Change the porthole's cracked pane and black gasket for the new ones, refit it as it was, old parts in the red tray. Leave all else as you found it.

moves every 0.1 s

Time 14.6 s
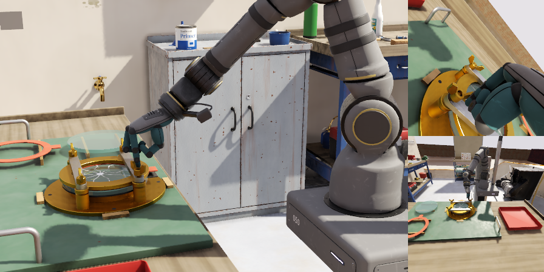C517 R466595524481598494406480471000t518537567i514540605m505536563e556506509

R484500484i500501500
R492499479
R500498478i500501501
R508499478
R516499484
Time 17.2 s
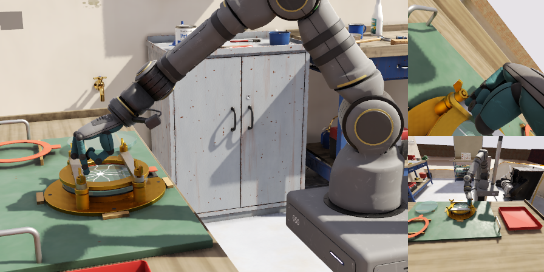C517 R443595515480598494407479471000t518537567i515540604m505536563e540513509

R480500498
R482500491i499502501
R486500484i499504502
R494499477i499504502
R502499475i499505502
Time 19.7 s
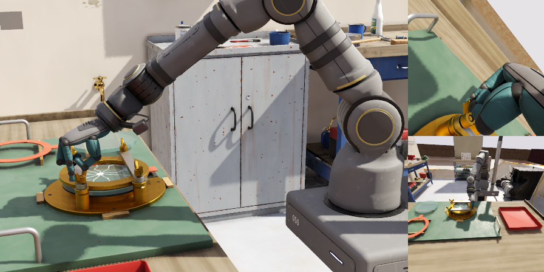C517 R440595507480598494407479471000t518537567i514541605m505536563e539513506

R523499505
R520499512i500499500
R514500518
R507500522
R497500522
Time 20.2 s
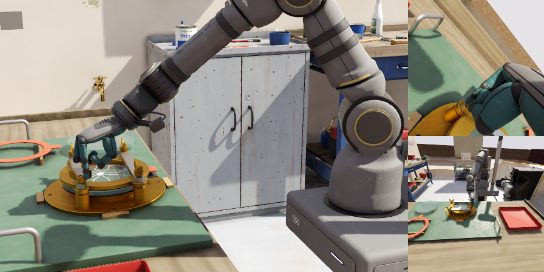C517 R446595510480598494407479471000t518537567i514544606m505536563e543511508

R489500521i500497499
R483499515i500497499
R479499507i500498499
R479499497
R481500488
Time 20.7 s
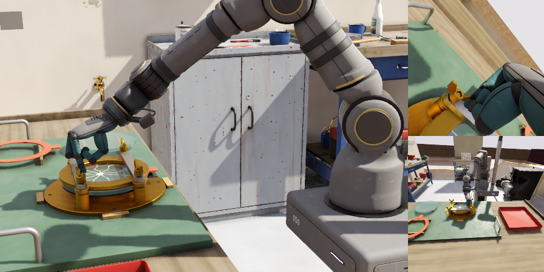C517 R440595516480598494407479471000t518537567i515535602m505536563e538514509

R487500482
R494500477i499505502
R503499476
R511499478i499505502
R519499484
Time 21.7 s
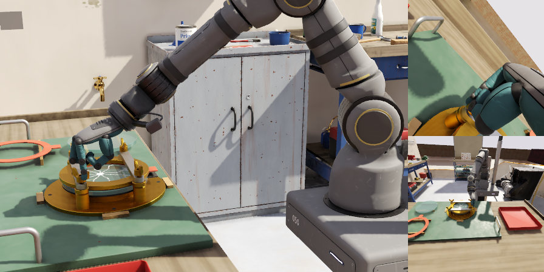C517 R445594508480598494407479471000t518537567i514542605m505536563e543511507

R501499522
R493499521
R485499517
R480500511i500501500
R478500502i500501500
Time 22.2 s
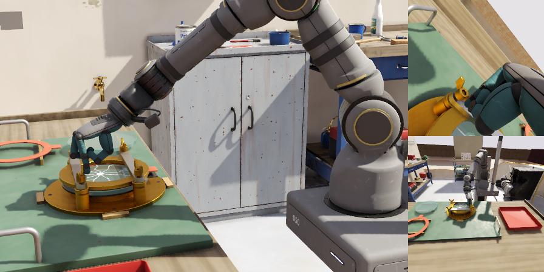C517 R442594516480598494407479471000t518537568i515537603m505536563e540513509

R480499492
R485499484
R492499478
R500499477
R508499478
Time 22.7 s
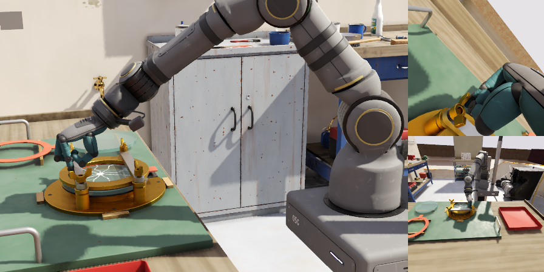C517 R437595511480598494407479471000t518536568i515537603m505536563e537515508

R516499484i500501500
R520496491
R516485498
R507473506
R498473525
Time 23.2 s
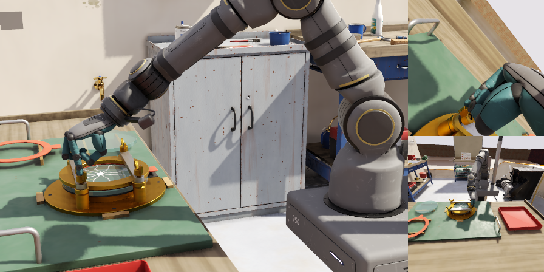C517 R442591507479598494407479471000t518536568i515537603m505536563e542511506

R492481544
R489491560
R488497567e477518518
R488499569
R488499569
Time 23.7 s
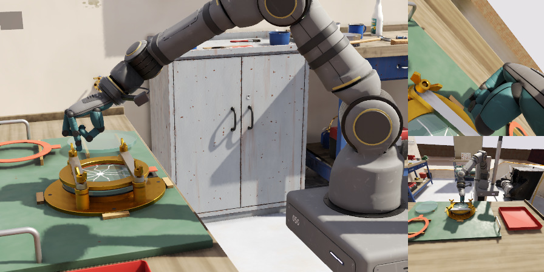C517 R438586526480598494407479471000t518536568i515537603m505536563e537516512

R489499567
R490500563
R492504552
R494507539
R497506523
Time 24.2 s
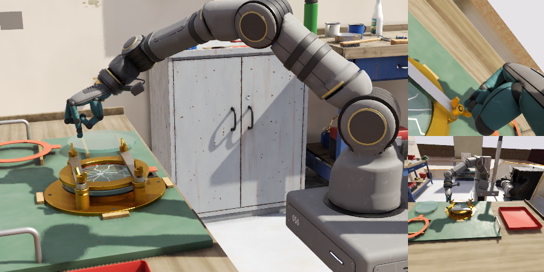C517 R433587553480598494407479471000t518536568i515537603m505536563e529526522

R499504511
hold
hold
hold
R502506500
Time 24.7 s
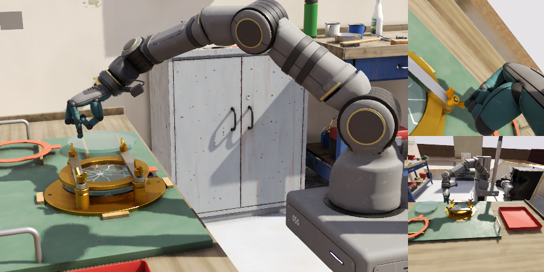C517 R432589556480598494407479471000t518536568i515537603m505536563e528528524

R502512500
R502517500
R500518500
R495513501
R488507503
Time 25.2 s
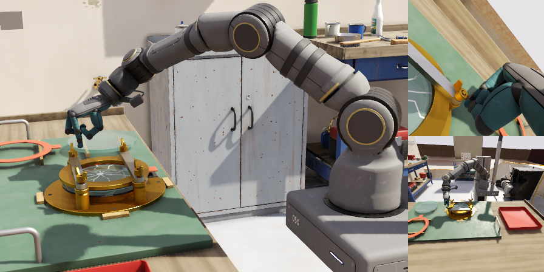C517 R431595556480598494407479471000t518536568i515537603m505536563e526530525

R482503501
R480500497
R482499490
R486499483i499504501
R494499478
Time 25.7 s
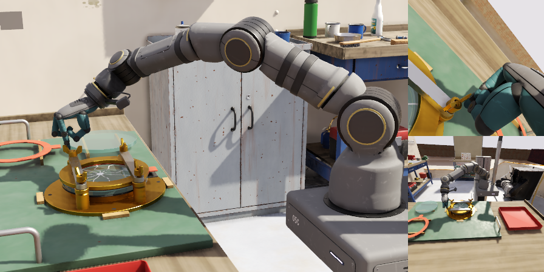C517 R424595554480598494407479471000t518536568i515536603m505536563e522537526

R502499475i499505502
R511499477500500500500i499505502
R518499482i499505502
R523498490i499504501
R525498499
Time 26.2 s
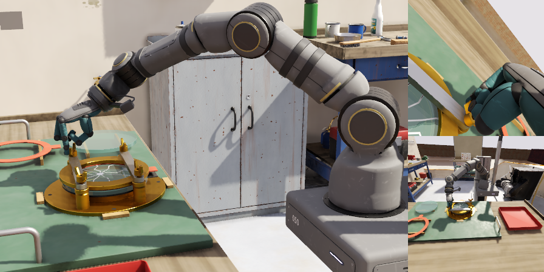C517 R429595547480598494407479471000t518537567i514543605m505536563e525530522

R522499509
R518499516
R510499520
R503499523
R494499521
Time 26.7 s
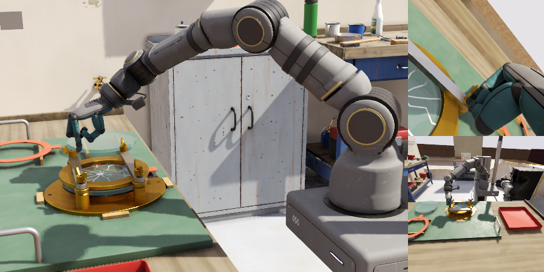C517 R433595552480598494407479471000t518537567i514543605m505536563e528528524

R487499518i499500500
R481500510i499502501
R478500501i499502501
R480500491
R483499484i499503501
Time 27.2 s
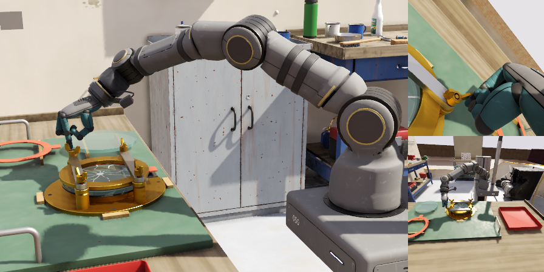C517 R426595556480598494406479471000t518537567i515538604m505536563e523536527

R491499478i499504501
R499499476
R509499477
R516499481i499504501
R521499488i499505501e511480490
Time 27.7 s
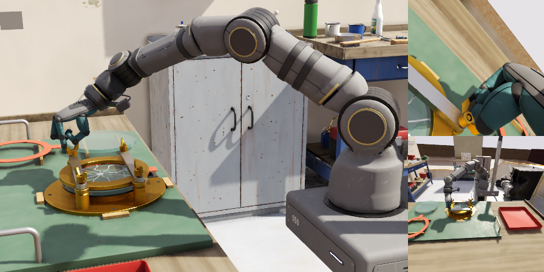C517 R426595548480598494406479471000t518537567i514541605m505536563e524532523

R524499495i499504501
R523499505
R520499513i500501500
R513499519
R506499522
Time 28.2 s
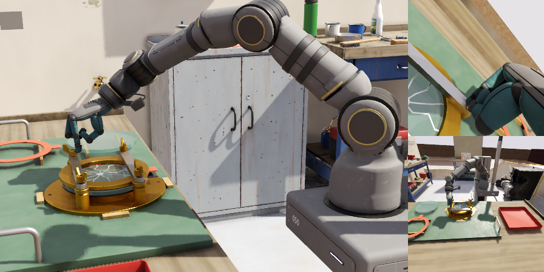C517 R433595551480598494407479471000t518537567i514542605m505536563e528527522

R497499522i500500499
R490499520
R483499514
R479499506i499502500
R479499496
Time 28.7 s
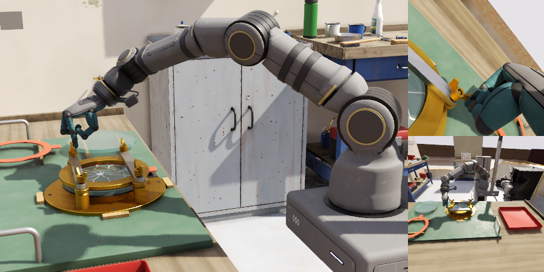C517 R428595557480598494406479471000t518537568i515537603m505536563e524534526

R482499487
R488499480i499504501
R495499476
R504499476
R512499478i499504501
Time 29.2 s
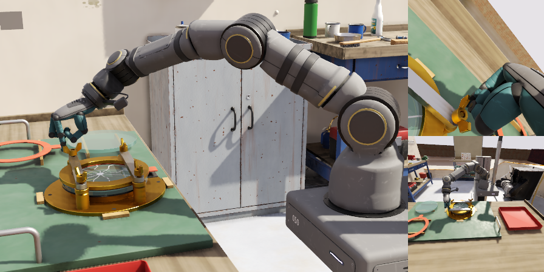C517 R425595550480598494406479471000t518536568i515538604m505536563e523535524

R519499484i499505501
R524499491i499505501
R525499501i499506501
R522499510i499506501
R516500517i499505500
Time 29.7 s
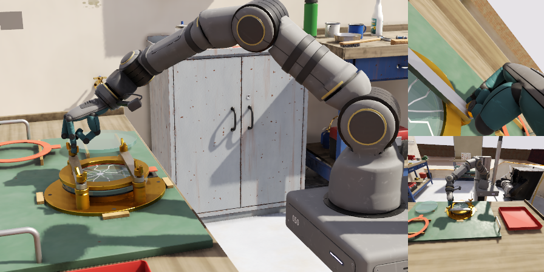C517 R432594549480598494407479471000t518537567i514544606m505536563e528527522

R509500521i499503500
R501500523i499502500
R493499522i499502500
R485499517i499503500
R480499509i499504500
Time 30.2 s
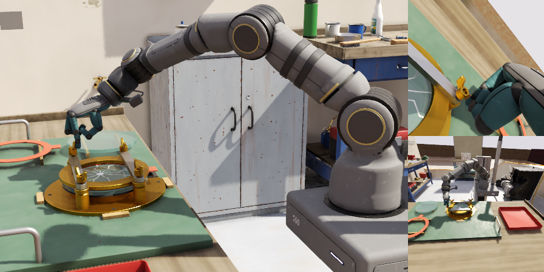C517 R431594557480598494406479471000t518537567i514540605m505536563e526531526

R478499498i499505501
R480499490i499507501
R486499483i500502501
R493499479i500499500
R502499478
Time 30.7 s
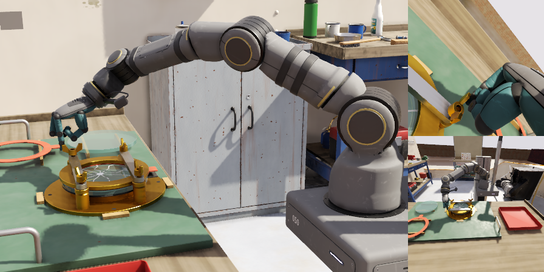C517 R424594552480598494406479471000t518537567i514542605m505536563e522536525

R510499478
R517499483
R522499489e511480490
R523499498
R523499507
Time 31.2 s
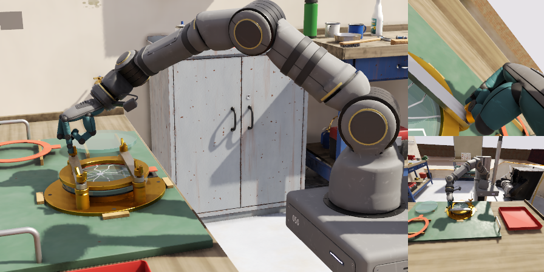C517 R429594547480598494407479471000t518537567i514541605m505536563e526528521

R518499514
R512499519
R503499520
R497497519
R499485513
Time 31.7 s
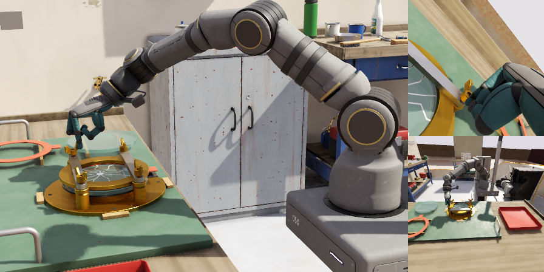C517 R433594554480598494407479471000t518537567i514541605m505536563e527529524

R507473508
R527472509
R547481513
R560491517
R562497518
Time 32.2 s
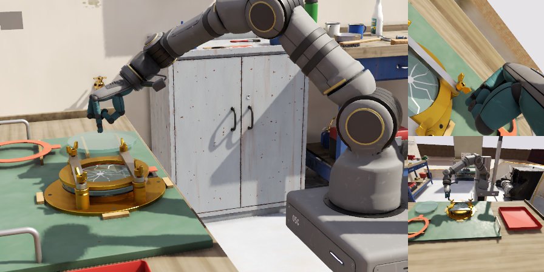C517 R446586560480598494407479472000t518537567i514540605m505536563e534521524

R553502515
R541506511
R525507506
hold
hold
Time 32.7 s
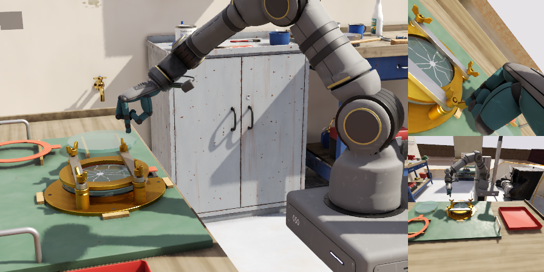C517 R459588564480598494407479471000t518537567i514540605m505536563e541516524

hold
hold
hold
R502506499
R502512499
R502518499
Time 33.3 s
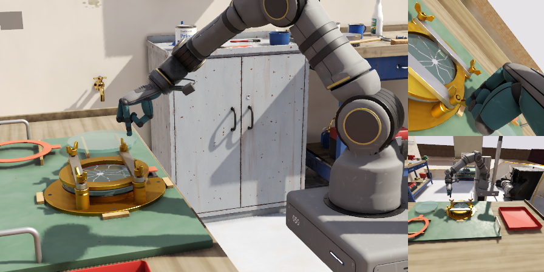C517 R459591564480598494407479471000t518537567i514540605m505536563e541516525

R500518499
R494514501
R488507503
R482502501
R480500497
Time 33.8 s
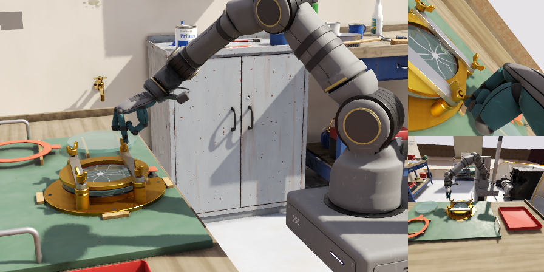C517 R455595565480598494406479471000t518537567i515537604m505536563e538520527

R482499489
R486499482
R494499477
R503499475i499504501
R512499478i499504501
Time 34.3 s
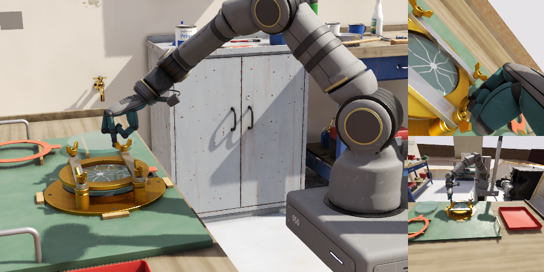C517 R451595558480598494406479471000t518537567i515540604m505536563e537519525

R519499484500500500500
R523499493i499504501
R524499501
R521499510
R516499517
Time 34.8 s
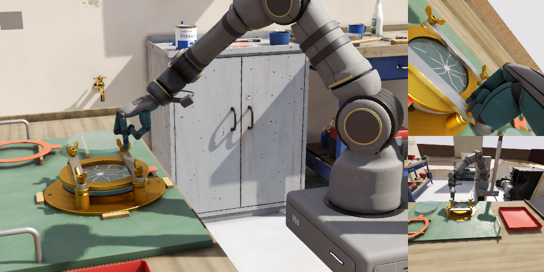C517 R459595557480598494406479471000t518537567i514543605m505536563e542515523

R508500522
R500500523
R491499521i500499500
R484499516
R479499506
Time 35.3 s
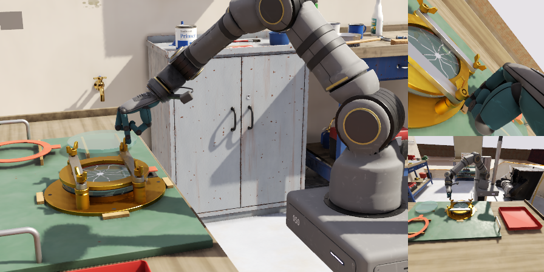C517 R457595565480598494406479471000t518537567i515539604m505536563e539519526

R478499497
R481499487
R486499481
R494499477e498496488
R503499475
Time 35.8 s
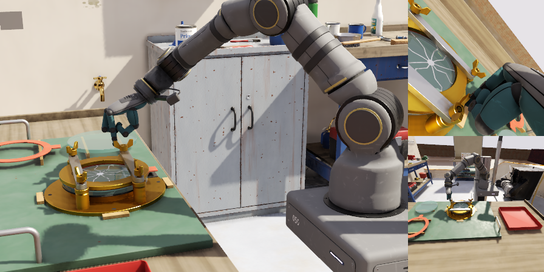C517 R451595560480598494406479472000t518537567i514540605m505536563e536520525

R512499478i500503501
R519499484
R523499493
R524499501
R521499510i500498499
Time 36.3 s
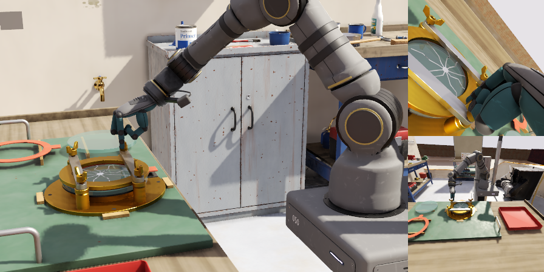C517 R458595556480598494406479471000t518537567i514545606m505536563e540516522

R517499517
R508500522i500498499
R500500523i500497499
R491499521i500496499
R484499516i500496499
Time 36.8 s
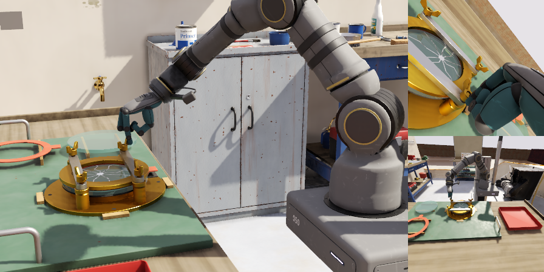C517 R459595564480598494406479471000t518537567i515540604m505536563e540517525

R479499507i500497499
R478499498i500497499
R481500488i500499500
R486499481i499502501
R494499476
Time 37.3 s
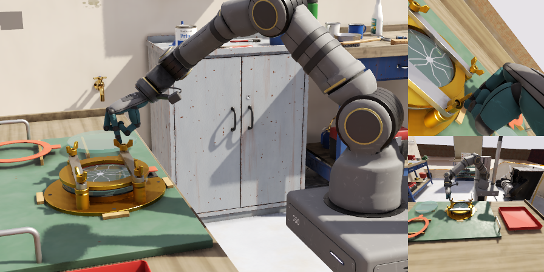C517 R451594562480598494406479472000t518537568i515535603m505536563e536521526

R502499475i499504501
R511499477i499504501
R519499483i499503501
R524499492i499503501
R525499501i499504501
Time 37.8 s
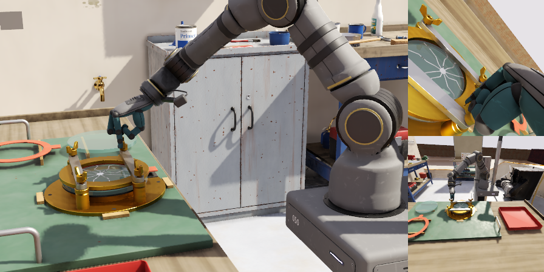C517 R456594555480598494406479472000t518537567i514541605m505536563e540516522

R522500510
R516500517
R508500521
R500499523i500499500
R491499520
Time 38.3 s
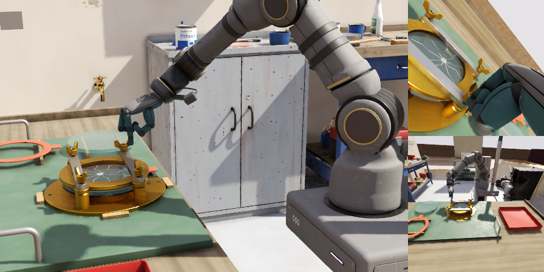C517 R460594562480598494407479471000t518537567i514540605m505536563e541516524

R484499516i499501500
R479499507
R478499498
R481499488i499503501
R486499481
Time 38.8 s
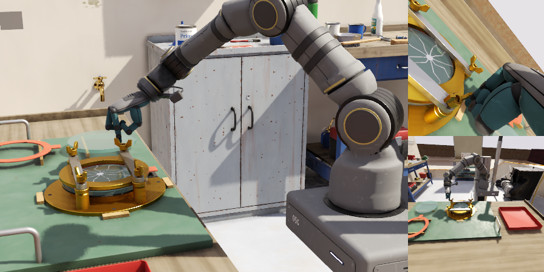C517 R452594563480598494406479471000t518537567i515539604m505536563e536521526

R495499477
R504499476i500501500
R513499481
R518497487
R515485493
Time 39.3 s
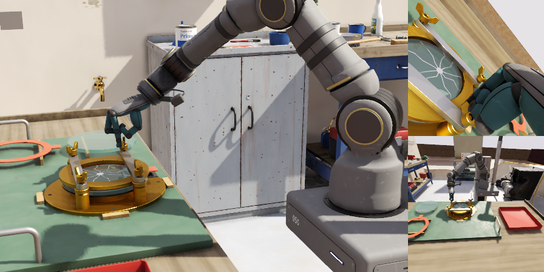C517 R454594556480598494406479472000t518537567i515538604m505536563e539517523

R509473497i500501500
R504466498
R501466499i500501500
R501475499i499503501
hold
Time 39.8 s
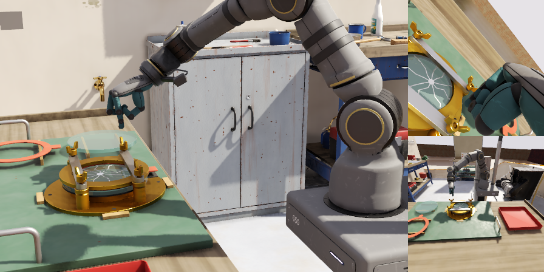C517 R455583556480598494406479472000t518537568i515538604m505536563e543513520

hold
R501498499
hold
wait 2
Rt499501506i499509502m500500503
Rt498494523i498524504m499504518
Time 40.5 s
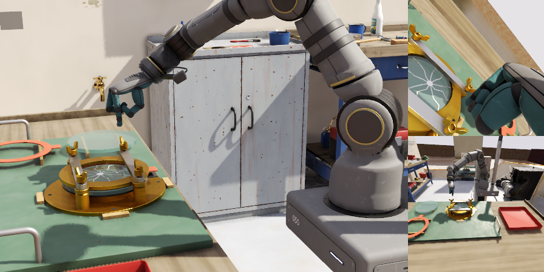C517 R455582556480598494406479471000t518537571i514542605m505536565e543513520

Rt496475535i499537502m498523536
Rt496455529i502539499m499544538
Rt497459515i504530496m499545524
Ri503519496m500529508
Rt499489498i503511497m500517500
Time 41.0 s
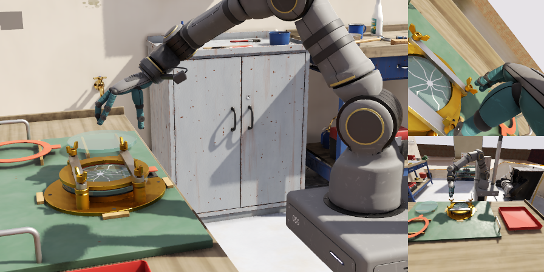C517 R455582556480598494406479471079t513492604i516585606m503583606e543513520

hold
hold
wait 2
R501500500500500499500t500506501i500499500m500499500
R501501501501500498500t500512501i500493500m500493500
R501502501501500497500t500516501i500489500m500488500
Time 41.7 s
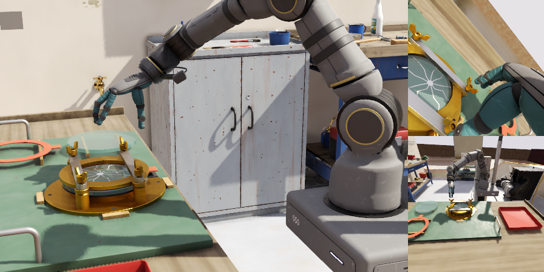C517 R455582556481598494406480471079t513495604i518584606m503588605e543513520

R501502502501500497500t500513500m500488500
R501502502501500497500t500512500i500491499m500488500
R502502502501500496500t500514500i500488500m500488500
R501503501502500496500t500509500i500487500m500488500
R501502501502500496500t500506500i500493500m500489500
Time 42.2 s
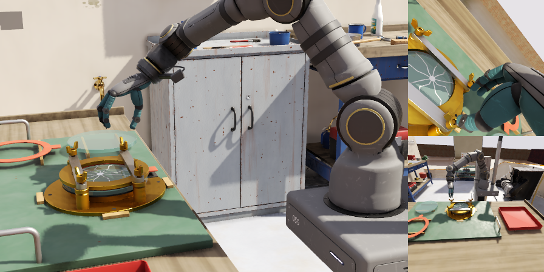C517 R455583557486599495405485471040t513515604i518566605m503568605e541514520

R501503501502499497500t500503500i500495500m500495500
R501502502501499497500t500499500i500499500m500500499
R502502502501499497500t501510498i500492499m500497499
R501502502501500496500t500501500i500498500m500497500
R502503501501500496500t501511498i500493499m500496500
